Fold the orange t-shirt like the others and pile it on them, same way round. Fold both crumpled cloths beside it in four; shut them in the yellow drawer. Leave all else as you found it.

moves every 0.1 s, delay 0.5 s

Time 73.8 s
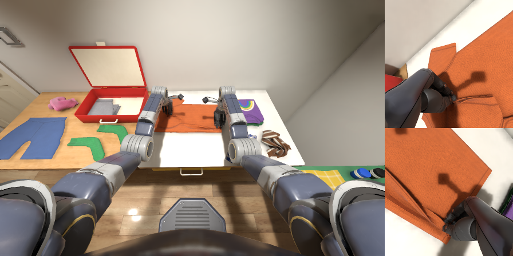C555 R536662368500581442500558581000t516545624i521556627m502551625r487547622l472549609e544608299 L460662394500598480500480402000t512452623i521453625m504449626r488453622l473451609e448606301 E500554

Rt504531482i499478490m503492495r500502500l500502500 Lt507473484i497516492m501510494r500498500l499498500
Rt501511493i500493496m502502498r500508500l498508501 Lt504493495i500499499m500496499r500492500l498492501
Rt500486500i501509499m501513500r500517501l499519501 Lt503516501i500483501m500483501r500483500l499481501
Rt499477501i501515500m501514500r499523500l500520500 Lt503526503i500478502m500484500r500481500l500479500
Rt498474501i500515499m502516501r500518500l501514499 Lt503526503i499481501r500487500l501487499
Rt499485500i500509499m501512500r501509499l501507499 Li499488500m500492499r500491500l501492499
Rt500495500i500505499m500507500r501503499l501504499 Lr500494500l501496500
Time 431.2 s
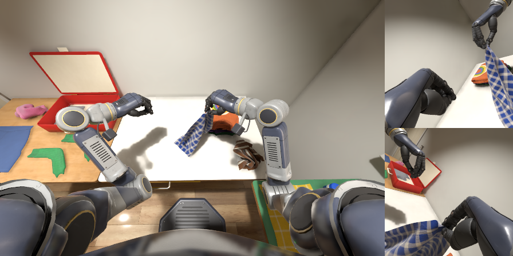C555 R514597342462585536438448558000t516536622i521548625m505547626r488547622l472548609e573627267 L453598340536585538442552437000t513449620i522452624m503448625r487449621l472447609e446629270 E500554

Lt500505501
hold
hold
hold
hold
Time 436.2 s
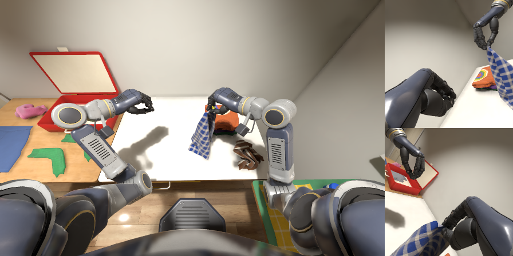C555 R515594340461585537439447559000t516536622i521548625m505547626r488547622l472548609e574626267 L455595339537585538442553439000t513457623i522449626m504448626r487449622l472447609e446628273 E500554

R501490500501493501500 L503513502488498494500t501506500i501496501m500495500r500494501l499494501
R502489501501492501500 L505517503486498492500t501519501i501484502m500486501r500481501l497484502
R501490501501492501500 L505516503485498492500t501528501i500473501m500474501r500477501l499477501
R500490500501491501500 L505515502485498492500t500524501i499479501m500480500r501477499l501477499
R500490500500491501500 L505515502486498492500i498484499m500487499
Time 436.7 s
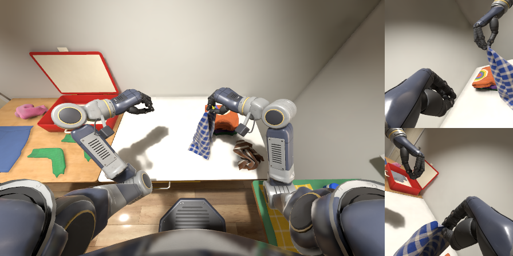C555 R515594340461585536439447559000t516536622i521548625m505547626r488547622l472548609e574626267 L455595339538585538442553438000t513457623i522449626m504448626r487449622l472447609e446628273 E500554

R501490500500492501500e510489511 L506516502486498492500t501506501i498493498m500493499l502492498
R501491500501492501500 L506515501486498492500l501497499
R501492500501492501500 L506515501486498493500t501501500
R500492500501492501500 L506515501486498492500
R500492500500493501500 L507515500488497491500
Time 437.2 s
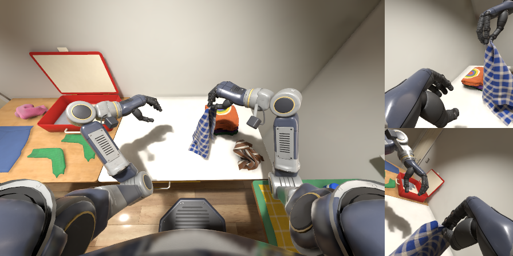C555 R515588341455584531431445547000t516536622i521548625m505547626r488547622l472548609e578622273 L458604340550586515452542423043t514483624i522425627m504425626r487424622l471422610e447628272 E500554

R500492500500493501500 L507515499490496489500
R500493499501493501500 L507514499491496488500
R500493499501493500500 L507515499491495488500
R500493500500493500500 L508515499491495488500
R500493500500493501500 L508515499491496488500
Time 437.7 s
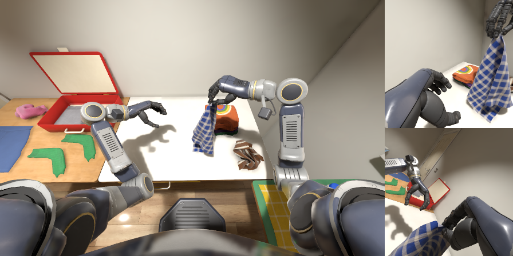C555 R515584341449583524426444536000t516536622i522548625m505547626r488547622l472548609e582617278 L462613341562578495460526412052t515487624i521420625m504419625r488420621l473417609e447629271 E500554

R501494500500493501500 L509514499491496489500
R500494500500493501500 L509514498491495489500
R500495500500493501500 L510514497491495488500
R500495499501494501500 L510514497491496488500
R500494499501494501500 L511514498491496488500
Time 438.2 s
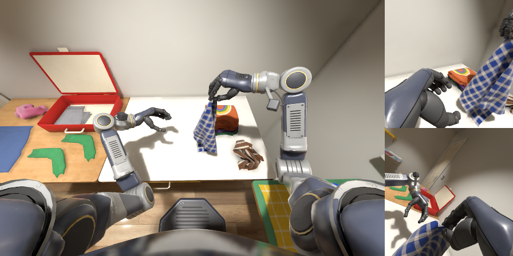C555 R515580341445582518422443526000t515536622i522548625m505547626r488547622l472548609e583613283 L467621341579561488473517405052t515487624i521420625m504419625r488419621l473417609e449631263 E500554

R500495500500493500500 L510512498492496489500
R500497500500496500500 L506507498495497493500
hold
L500500498
hold
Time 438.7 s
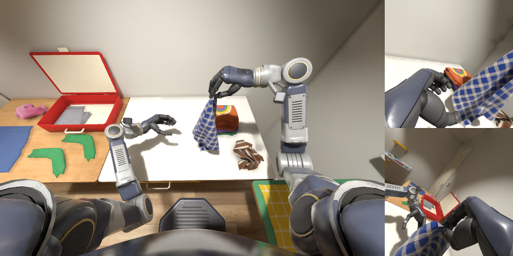C555 R515577341442581511421441515000t515536622i522548625m505547626r488547622l472548609e583610287 L473628340591539486483505402052t515487624i521420625m504419625r488419621l473417609e449633254 E500554

hold
hold
R499500499 L500499500
R499500498
hold
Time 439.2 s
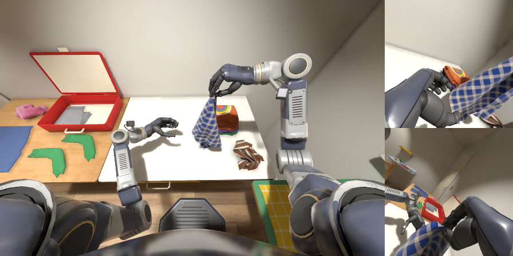C555 R516577342441581508420441511000t515536622i522548625m505547626r488547622l472548609e583608290 L475630340594530487487500401052t515487624i521420625m504419625r488419621l473417609e449634250 E500554

L500499499
hold
hold
hold
hold
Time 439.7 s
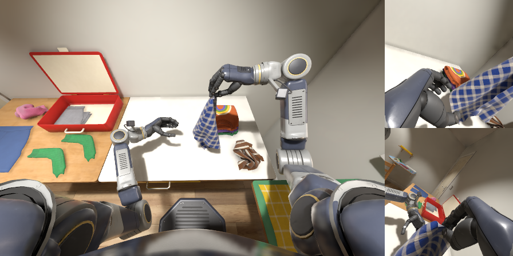C555 R515577341441581508420441511000t515536622i522548625m505547626r488547622l472548609e583608289 L475630340594531487487500401052t515487624i521420625m504419625r488419621l473417609e449634250 E500554

hold
hold
hold
L508499493t500495500i500505500m500505500r500505500l500505500
L517500487500500499500
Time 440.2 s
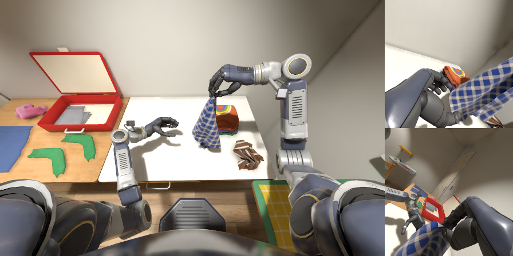C555 R515577341441581508420441512000t515536622i522548625m505547626r488547622l472548609e583608289 L475630340594531487487500401052t515487624i521420625m504419625r488419621l473417609e449634250 E500554

L520500485500500498500t500495500i500505500m500505500l500505500
L519500486500500498500t500496500i500505500m500505500r500505500l500505500
L519500487500500498500t500496500i500504500m500504500
L518500489500500498500
L516501491500500498500t500494499i500503499m500502499
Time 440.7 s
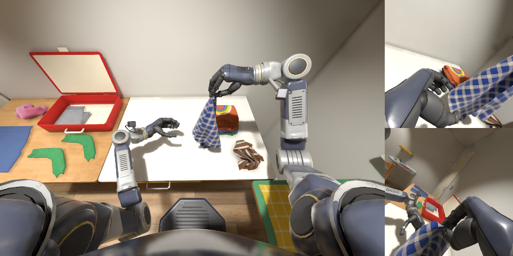C555 R515577341441581508420441512000t515536622i522548625m505547626r488547622l472548609e583608289 L478630338594530487487500401048t515485624i521422625m504422625r488422621l473420609e449634248 E500554

L515501493500500498500t500499500i500501500m500501500
L515501495t500495500i500503500m500502500
L515501497t500502501i500498501m500499501
L514501497t500501500i500499500m500499500
L513502497m500499500
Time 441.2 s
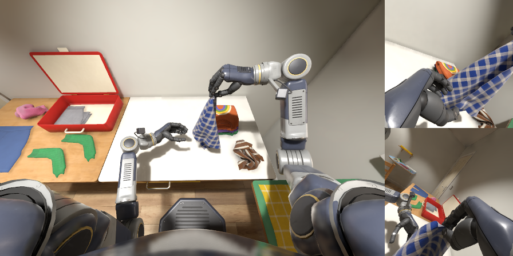C555 R515577341441581508420441512000t515536622i522548625m505547626r488547622l472548609e583608289 L488630332595527487487500401036t515479624i521428625m504428625r488428621l473426609e445634238 E500554

L513503497
L512503497
L511503497
L510503498
L509504498
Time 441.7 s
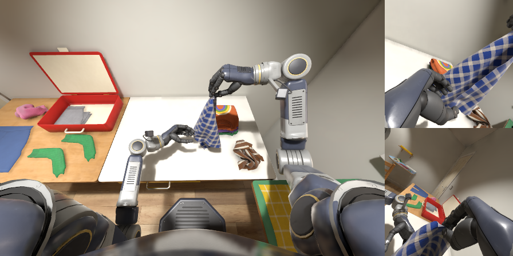C555 R515577341441581508420441512000t515536622i522548625m505547626r488547622l472548609e583608289 L496631330596526487486500401034t515477624i521428625m504428625r488428621l473426609e443634234 E500554

L508504498
L505502498
hold
hold
hold
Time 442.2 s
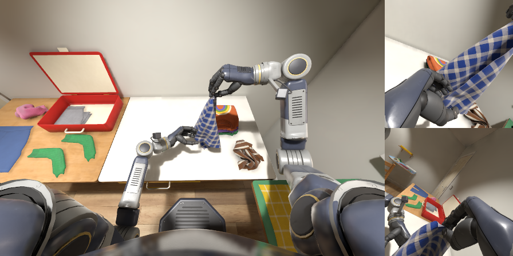C555 R515577341441581508420441512000t515536622i522548625m505547626r488547622l472548609e583608289 L503633329596526487487500401034t515478624i521428625m504428625r488428621l473426609e442633233 E500554

Lt500496500i500504500m500505500r500505500l500505500
hold
Li500504500m500505500l500505500
Lt500497500i500504500m500505500r500505500l500505500
Lt500497500i500504500m500505500l500505500
Li500504500m500505500r500505500l500505500
Lt500497500i500504500m500506500r500505500l500505500
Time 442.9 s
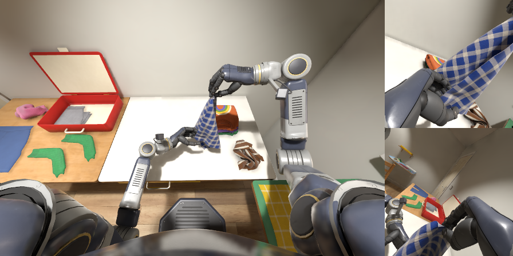C555 R515577341441581508420441512000t515536622i522548625m505547626r488547622l472548609e583608289 L505634329596526487487500401033t515477624i521429625m504429625r488429621l473427609e441633233 E500554

Lt500497500i500504500m500505500r500505500l500505500
Lt500496500i500504500m500506500r500505500l500505500
Li500504500m500506499r500505500l500505500
Lt499496500i500504500m500506500r500505500l500505500
Lt499496500i500505500m500505500r500505500l500505500
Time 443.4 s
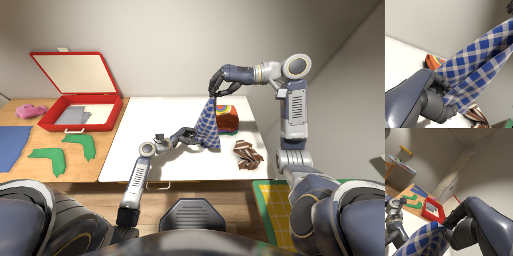C555 R515577341441581508420441512000t515536622i522548625m505547626r488547622l472548609e583608289 L505634329596526487487500401020t515472624i521436625m504437625r488436621l472435609e441633233 E500554

Lt500496500i500505500r500505500l500504500
Lt500496500i500505500
Lt500496500i500505500m500503500r500505500l500504500
Lt500496500i500505500m500505500r500505500l500505500
Lt500495500i500506499
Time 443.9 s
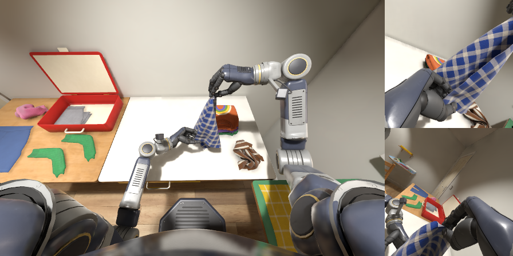C555 R515577341441581508420441512000t515536622i522548625m505547626r488547622l472548609e583608289 L505634329596526487487500401008t515467624i521442625m504446625r488444622l472443609e441633233 E500554

Lt500494500
Lt500495499i500503499
Lt502482494i499510497m501506497
Lt504469485i498517492m502510494
Lt505460478i497523489m502513492
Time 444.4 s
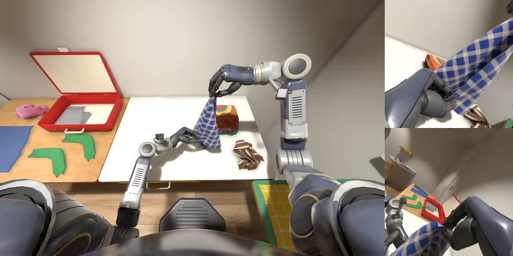C555 R515577341441581508420441512000t515536622i522548625m505547626r488547622l472548609e583608289 L505634329596526487487500401000t515463625i521448626m504451626r488451622l472449609e441633233 E500554

hold
hold
hold
hold
Lt504461479
